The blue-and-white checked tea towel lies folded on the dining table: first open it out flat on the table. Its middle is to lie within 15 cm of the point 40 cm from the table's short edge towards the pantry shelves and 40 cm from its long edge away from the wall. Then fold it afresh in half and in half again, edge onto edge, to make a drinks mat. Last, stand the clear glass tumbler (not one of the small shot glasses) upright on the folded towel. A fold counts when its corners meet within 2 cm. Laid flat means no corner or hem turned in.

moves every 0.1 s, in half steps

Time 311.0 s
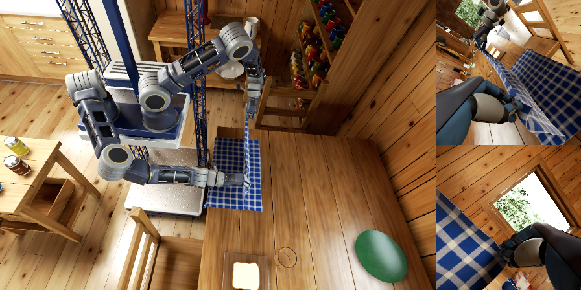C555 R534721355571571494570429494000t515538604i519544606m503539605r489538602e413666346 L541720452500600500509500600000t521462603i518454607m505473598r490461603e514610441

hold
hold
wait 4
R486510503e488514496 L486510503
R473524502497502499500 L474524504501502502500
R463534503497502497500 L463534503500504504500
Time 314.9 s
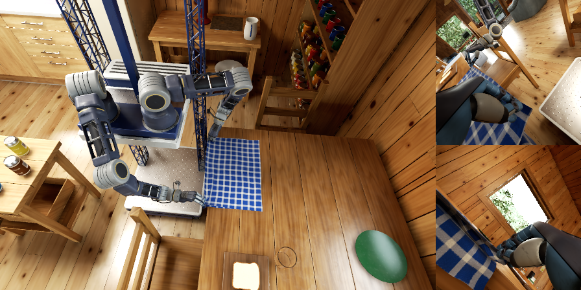C555 R484774357580558485557419489000t515539604i519544606m503539605r489538602e399694350 L490774456480598501531505595000t521462603i518453607m505473598r490461603e523657446

R487520499 L484520504501502502500
R493510498 L493510503
L500502504
hold
hold
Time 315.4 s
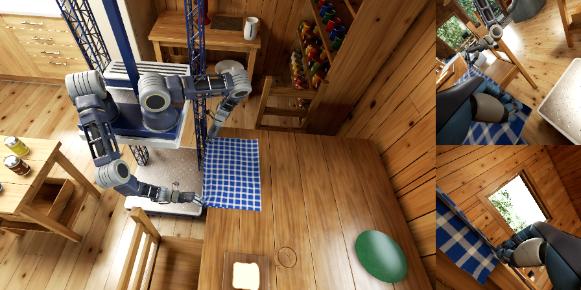C555 R482777358580557485556418489000t515539604i519544606m503539605r489538602e399697352 L488777456479598502532505595000t521462603i518453607m505473598r490461603e522661446

hold
hold
hold
hold
hold
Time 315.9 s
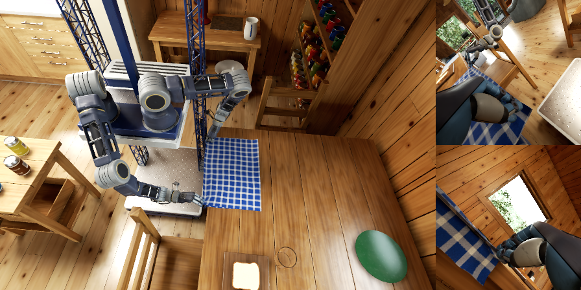C555 R482777358580557485556418489000t515539604i519544606m503539605r489538602e399697352 L488777456479598502532505595000t521462603i518453607m505473598r490461603e522661446

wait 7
Rt504535476i495474486m501490494r500501500 Lt498468478i496531483m500498501r500499500
Rt501518490i498489495m500503499r499511501 Lt495484490i498517492m499487505r499492501
Rt498488501i500513501m500517501r498524501 Lt492509500i500495499m499474507r499483502
Rt498472501i499524500m500528502r498530501 Lt492522502i500485500m499472506r499478500
Rt498466501i498523499m500525501r500519499 Lt491525502i499482498m500478503r501485499
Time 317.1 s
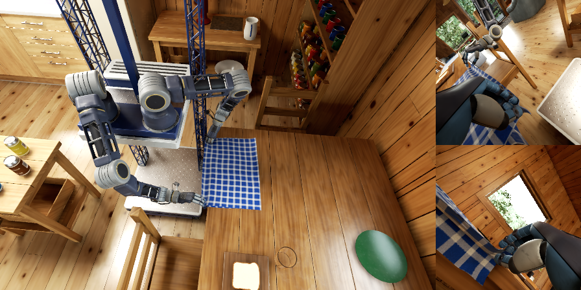C555 R482776357580557485556418489023t513524605i519559607m503559606r487564604e399697352 L488776457479598502532505595016t515474604i518444607m503447605r489443604e522660446

Rt499476500i497516498m500516499r502509498 Lt496518502i499487498m500483501r501491498
Rt500491500i499506499m500506499r502503499 Lt499506500i500495498m500491500
Rt500499500 Li500501500m500497500
Rt500502500r500501500 Lm500501500r500499500
Rm500499500
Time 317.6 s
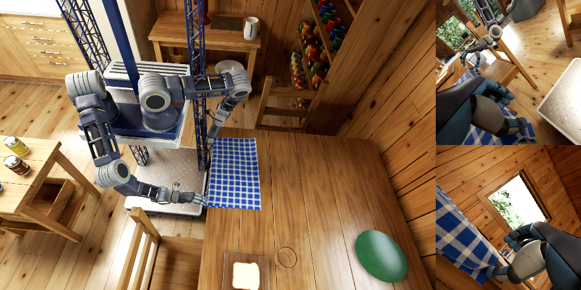C555 R482776357580557484556418488047t513509604i518569605m503569605r489569602e399697352 L488776456479598502532505595035t513484604i518437605m504437605r490437602e522660446

Li500501500
hold
hold
hold
hold
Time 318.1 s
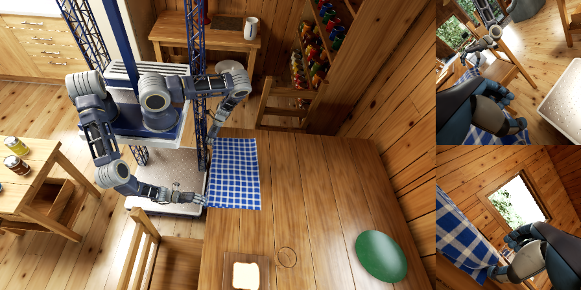C555 R482776357580557484556418488046t513510604i518569605m503568605r489569602e399697352 L488776456479598502532505595035t513484604i518437605m504437605r490437602e522660446

hold
R492500501499500498500 L498492501
R474502504499500496500 L501472502
R461504504502500495500 L504452500
R463504503511504494500 L509442496499498498500
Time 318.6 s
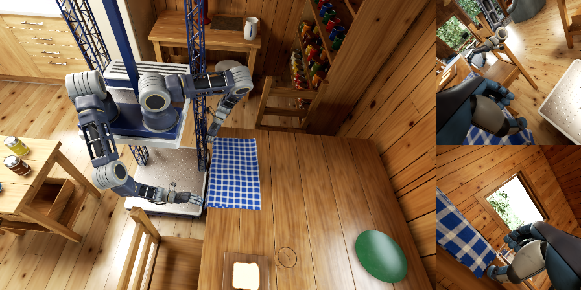C555 R477777357582555485554417487046t513510604i518569605m503568605r489569602e396698352 L489769456479598502532505595035t513484604i518437605m504437605r490437602e523655445

R472502500522512492500e482510503 L518440491500494494500
R485498499541520491500e504504505 L533436479500486487500
R493496498558524489500e514498503 L548434469499478481500
R497496497564528489500e516494503 L556434466500474478500
R496496495567530490500e517490500 L550440468501476480500
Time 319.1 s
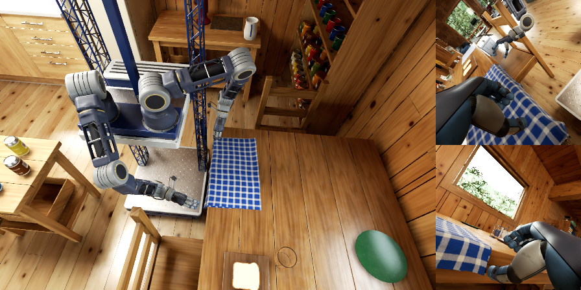C555 R474777357585553493539430440046t513510604i518569605m503568605r489569602e396699352 L501752449494600500516501599035t513484604i518437605m504437605r490437602e522634444

R498498494569530489500e521484499 L538456475501482485500
R499498496569530489500e520482497 L524472485498490490500
R497498497569532489500e515480494 L511486494499496496500
R497498497569532489500e510480492
R497502499569530489500e509478490 L499500503
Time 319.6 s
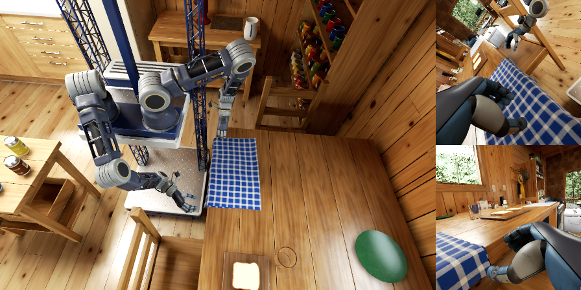C555 R473777356589545499509480402046t513510604i518569605m503568605r489569602e400694351 L506747445500600500509500600035t513484604i518437605m504437605r490437602e520626443

R498502501568528487500e501478487
R498504501569524485500e499476485
R498504501571520484500
R498506501570518482500e470486482
R496508501570518482500e477486485
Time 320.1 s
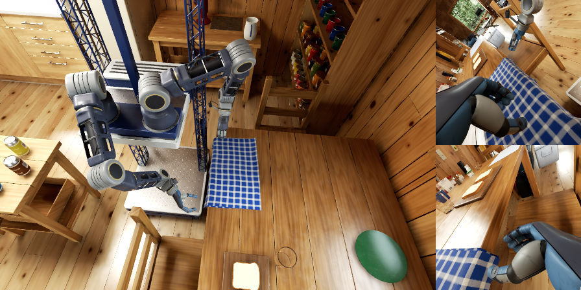C555 R473778356596529505491545411046t513510604i518569605m503568605r489569602e397689347 L506747446500600500509500600035t513484604i518437605m504437605r490437602e520626443

R499510503570518482500e469492486
R499510503570518482500e463498486
R498510505572518481500e464502490
R498510505570520482500e463506493
R498510505570520482500e463512497
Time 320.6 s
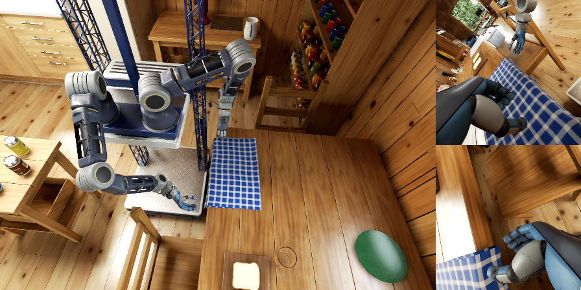C555 R473781356600509500492591460046t513510604i518569605m503568605r489569602e388689344 L506747446500600500509500600035t513484604i518437605m504437605r490437602e520626443

R500510504566516484500e470510499
R500508504555514486500e479510501
R500506504541512489500e485510501
R499502503527508492500e487506500
R499500503514502497500
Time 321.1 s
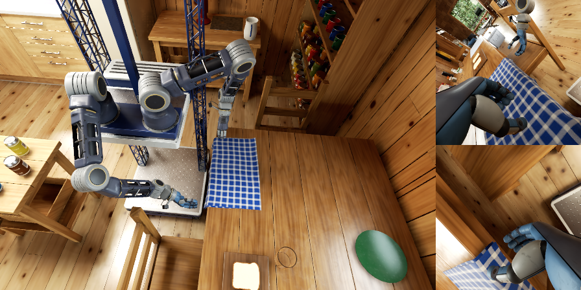C555 R473782357600500491500600499046t513510604i518569605m503568605r489569602e382692344 L506747446500600500509500600035t513484604i518437605m504437605r490437602e520626443

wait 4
R501500502
hold
hold
hold
Lt500502501i500497501m500499500
Lt500509502i500490502m500494501r500496501
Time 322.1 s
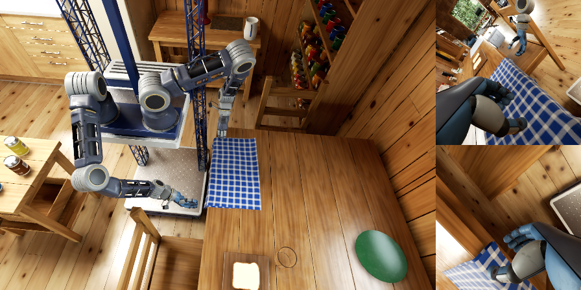C555 R473783357600500492500600500046t513510604i518569605m503568605r489569602e382692344 L506747446500600500509500600036t512485604i518436605m504437605r490437602e520626443

Lt500518501i500481501m500484502r500488502
Lt500522498i500480498m500478500r500480501
Lt500517497i500485497m500480499r500482499
Lr500484498
hold
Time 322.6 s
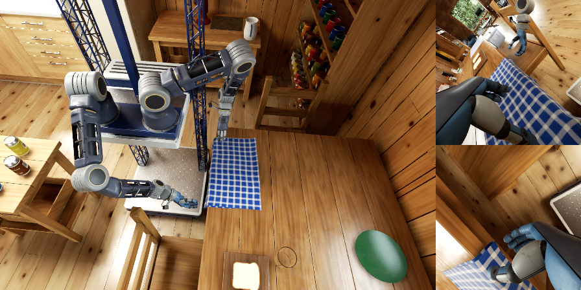C555 R473783357600500492500600500046t513510604i518569605m503568605r489569602e382692344 L506747446500600500509500600081t512509603i518414605m503412606r490415603e520626443

Li500497499
hold
hold
L518504496t500483502i500512501m500512500r500512500
L539512490i500512501
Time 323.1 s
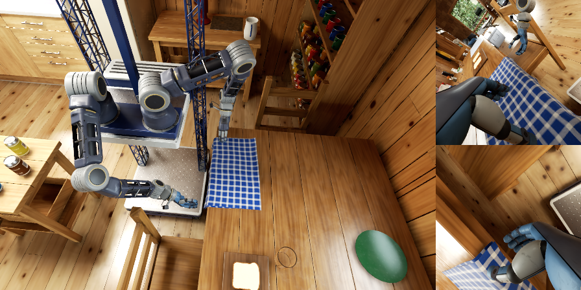C555 R473783357600500492500600500046t513510604i518569605m503568605r489569602e382692344 L508748445500600500509500600072t512502605i518419606m503417606r490416603e520626442

L562522483t500485501i500512500m500511500r500511500
L579528477t500490500i500510500m500511500r500511500
L588530473t500497500i500502500m500502500r500507500
L589530475t501482498i500511500m500507499r500508500
L589530475t500498500i500501500m500501500
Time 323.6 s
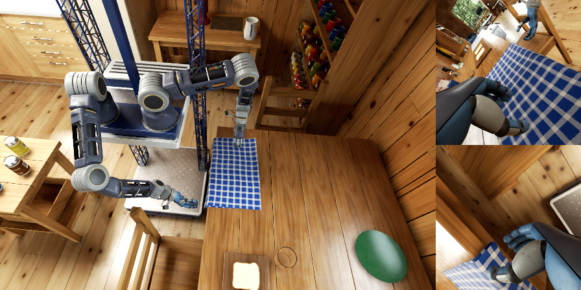C555 R473783357600500492500600500046t513510604i518569605m503568605r489569602e382692344 L530756438499600500509500600041t513484605i517432606m503429605r490430602e524635434

L589530475t501482497i500511499m500507499e510542481
L585536476t500506500i500499500m500503500
L578544479t500507500i500499500
L558554484
L540558492
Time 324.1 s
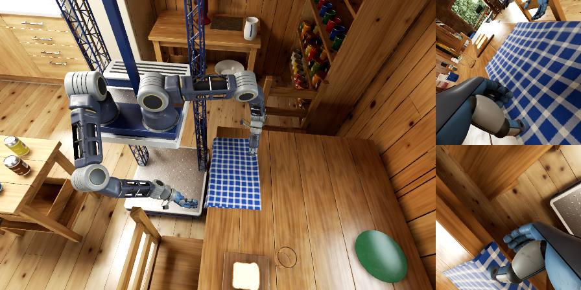C555 R473783357600500492500600500046t513510604i518569605m503568605r489569602e382692344 L550768432499600500509500600043t513488604i518433606m504432605r490432602e526650430

L523550498
L511538500
L503528501
L499522503
L499512503
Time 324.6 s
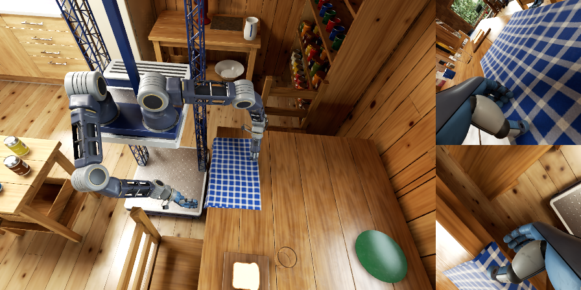C555 R473783357600500492500600500046t513510604i518569605m503568605r489569602e382692344 L553777431500600499509501600044t513489604i518432605m504432605r490432602e526662430

L501506502
L515506501
L530506499
L540506500t498500500
L542506499
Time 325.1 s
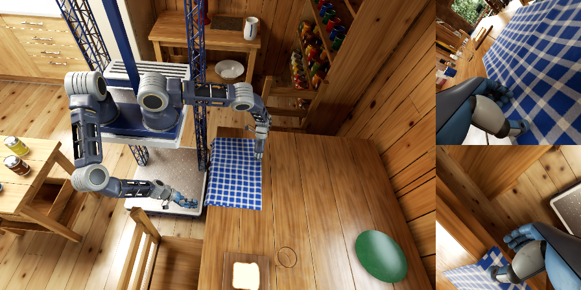C555 R473783357600500492500600500046t513510604i518569605m503568605r489569602e382692345 L559777431499600500509501600044t514489604i518432605m504432605r490432602e525665430

L542506499
L542506497
L540506498t498500501m499500501
L533502498
L521484499
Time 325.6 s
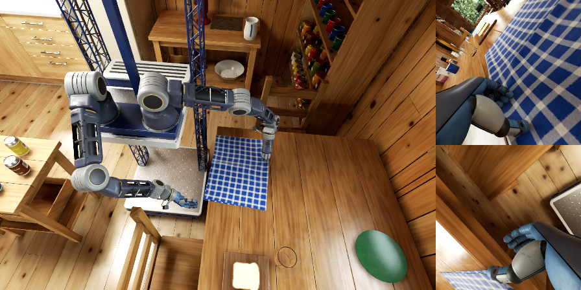C555 R473783357600500492500600500046t513510604i518569605m503568605r489569602e382692345 L569777430499600500509500600044t513489605i518433606m503432606r490432602e523673431

L507462497t498501500
L501446485
L494448468t501500499m500500499e514426474
L491462437
L488480412500500500500
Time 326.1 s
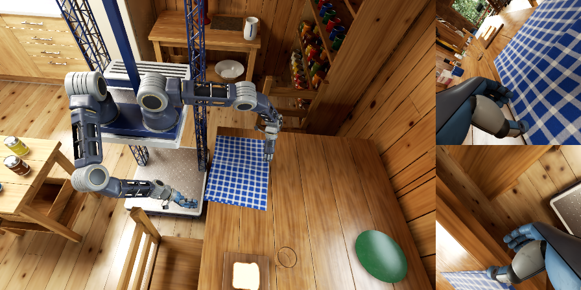C555 R473783357600500492500600500046t513510604i518569605m503568605r489569602e382692344 L569766419500600500509500600044t512489604i518432606m503432605r490432602e527659424

L487490398
L485492399
L485492399
L487492398
L487494398
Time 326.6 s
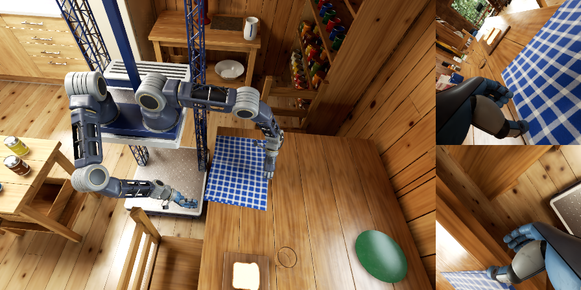C555 R473783357600500492500600500046t513510604i518569605m503568605r489569602e382692344 L565764391500600500509500600044t513489604i518432606m503432605r490432602e526652407

L487492398e490482444
L486492401e490486450
L488492400
L487492404
L488492412
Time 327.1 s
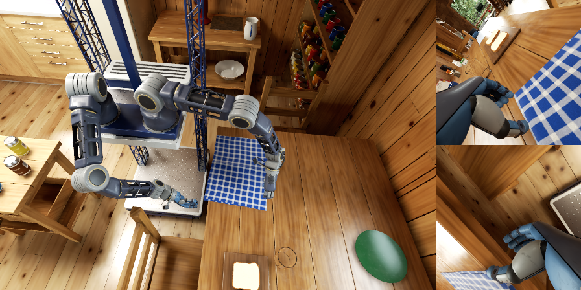C555 R473783357600500492500600500046t513510604i518569605m503568605r489569602e382692344 L562763364500600500509500600044t513489604i518432606m503432605r490432602e523648392

L491496437
L495496463
L496498484
hold
L499498503
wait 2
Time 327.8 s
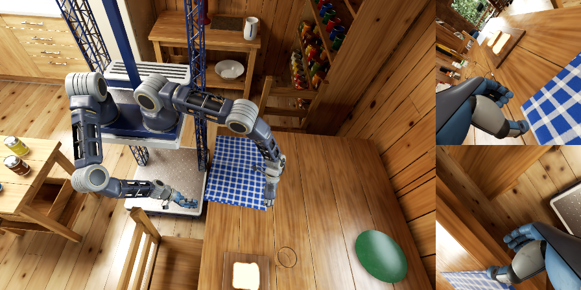C555 R473783357600500492500600500046t513510604i518569605m503568605r489569602e382692344 L561762357500600500509500600044t513489604i518432606m503432605r490432602e521649386

hold
R508496516502504499500 L500510496500504500500
R516494530502508499500e533498509 L500522489500508500500
R519492540500510500500e553492510 L502530482500510500500
R519492540498512501500e562488511 L504532482499510498500
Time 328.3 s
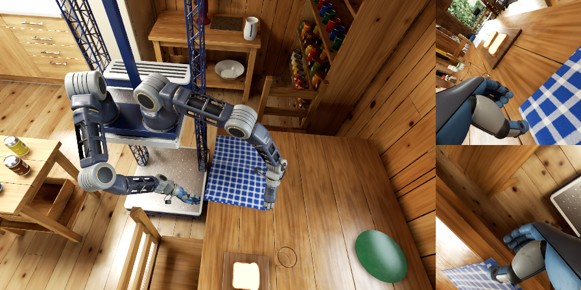C555 R477782363599500486500600500046t513510604i518569605m503568605r489569602e388691345 L561768354500600500515500599044t513489604i518432606m503432605r490432602e521654385

R519492538500510500500e563488513 L501530485499510498500
R515492529500508500500e554486512 L502520489500508500500
R508496516e531492508 L500510496
R503498507e512498504 L500502500
hold
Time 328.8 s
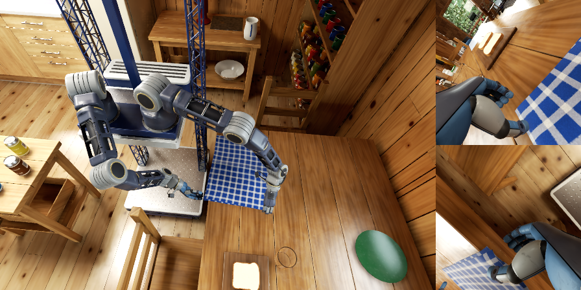C555 R480781367598500481500600500046t513510604i518569605m503568605r489569602e399689348 L562772351500600500519500598044t513489604i518432606m503432605r490432602e520662384

hold
R515498499 L498508501
R529498498 L498516501
R531496497 L499518503
R526494496 L499514503
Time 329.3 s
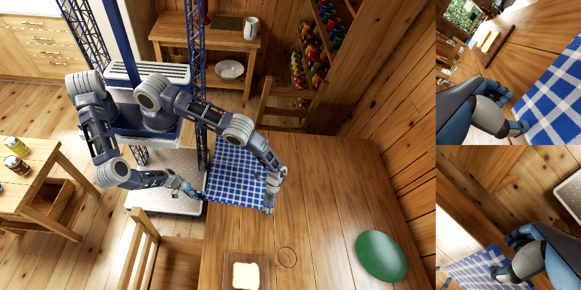C555 R485780367598500481500600500046t513510604i518569605m503568605r489569602e402689349 L562775351500600500519500598044t513489604i518432606m503432605r490432602e519665384

R521494499 L499514503
R515494499 L501512502
R506496500
L496504501
hold
Rm500501500
Rt500505500i500495500m500495500r500495500 Lt499495501i500505500m501505501r500505500
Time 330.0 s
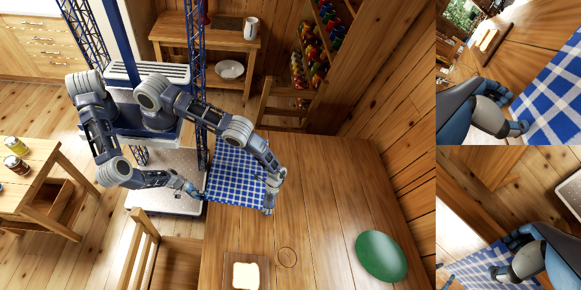C555 R488780366598500481500600500046t513510604i518569605m503568605r489569602e404688349 L562777351500600501519499598044t513489604i517433605m503432605r490432602e519668384

L498504505
R503496501t500505500i500495500r500495500 L498504507i500505500m500505500r500505500
Rt500504500i500495500m500496500r500495500 L498504507t499495500i500506500m500506500r500506500
Rt500504500i500495500m500496500r500495500 L498506507t499495500i500506500m500506500r500506500
Rt500504500i500495500r500495500 L496506508t499495500i500506500m500506500r500506500
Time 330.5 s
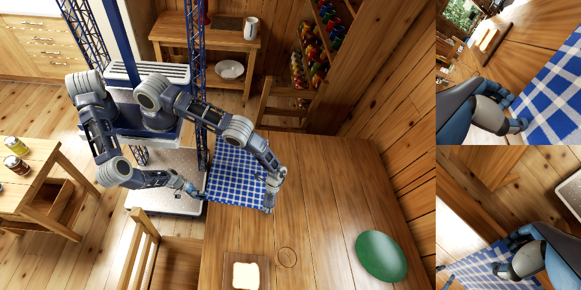C555 R488780366598500481500600500033t513516604i518561605m503563605r489561602e404688349 L562777352500600501519499598032t513485605i517441606m503440606r490441603e519668385

R503496501t500504500i500495500m500496501r500495500 L497506510t499495500i500506500m500506500r500506500
Rt500504500i500495500m500496501r500494500 Lt499495500i500506500m500506500r500506500
R503494501t500504500i500495500m500496500r500494500 L498506507t499494500i500506500m500506500r500506500
Rt500504500i500495500m500495500r500494500 L497506510t499494500i500507500m500506500r500506500
Rt500504500i500494500m500495500r500494500 L497506510t499493499i500507499m500506499r500506500
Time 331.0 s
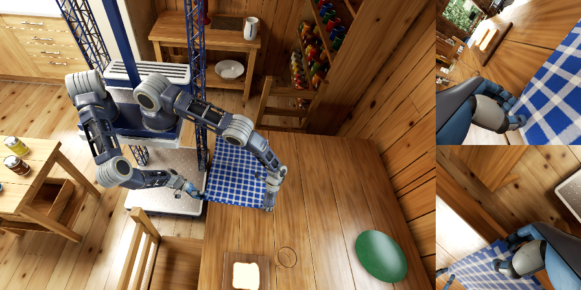C555 R488780366598501481499600500022t513522604i518554605m503559605r489553602e404688349 L562777354500600501519499598018t513480605i517449606m503449606r490450603e519667385

Rt500504500i500494500r500494500 L498506507t499493499i500507499m500506499r500506500
Rt500504500i500494500m500495500r500494500 L498506507t499493500i500507500m500506500r500506499
Rt500504500i500494500r500494500 L496506508m500505500r500506499
R503494501t500504500i500494500m500496500r500494500 L496506508t499499500i500506499m500505500r500506500
Rt499505500i500494499m500496500r500494500 L496506508i500507498m500506500r500505500
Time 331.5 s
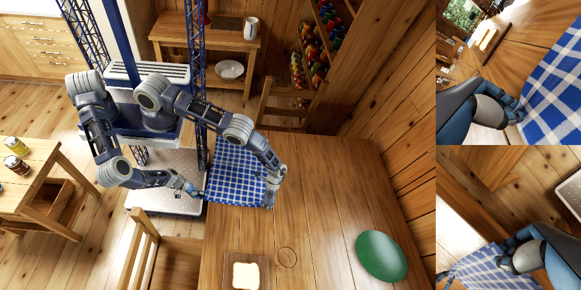C555 R488779366598500481500600500009t513528605i518545606m503553605r489544603e404688349 L563777355500600501519499598004t513474605i518456606m503458605r489459602e520667386

R503496501t499505500i500493498m500496501r500494499 L496506508t500489497i499507498m500502499
Rt500505500m500496501 L498506507t502472489i498515493m501506496
Rt500506500m500496501 Lt505459478i497523487m501510493
Rt500507499m500495500 Lt506458474i497526485m501512492
R504494500497502499500t501509499m500495500 L497502503
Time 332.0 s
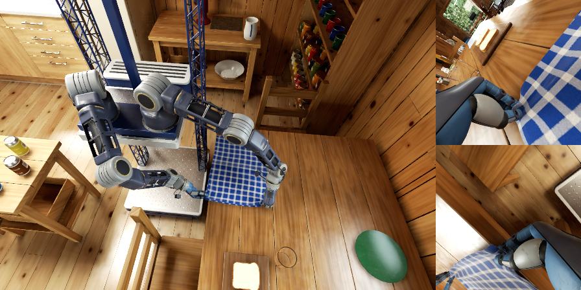C555 R488779366598500481500600500001t512531606i519542605m503547605r489538602e404688349 L563777356500600500519500598000t513470604i518457606m504459605r490462602e520668387

R507480495489502500500t501504499i499499500m500495500 L495490498t506460474i496527484m501513492
R508466493482500503500m500496501 L496474491t506460474i496528484m501514492
R507462491478500504500m500495500e534460500 L497462486t506459474
R505468492478500504500m500494500e533464503 L498462488i496528483
R502480495t502515495i499493497m500497498 L498476494t506458473i496528483
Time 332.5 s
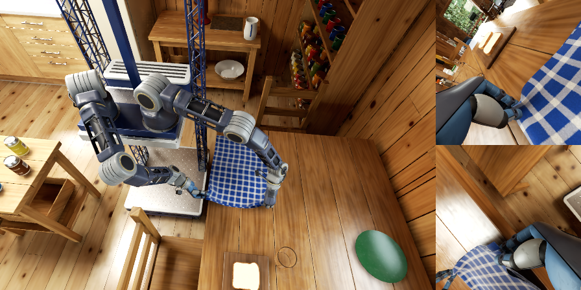C555 R490772364598500481497599485000t512530606i518543606m503542606r489538602e411680349 L562771353500600500519500598000t513469604i518457606m504459606r490462602e520661384

Rt504531486i498484492m501493495 Lm501515491
Rt507544474i497476487m501489492 Lt506459473
R499498503t508545470i497474485m501487492
hold
Rm500486491
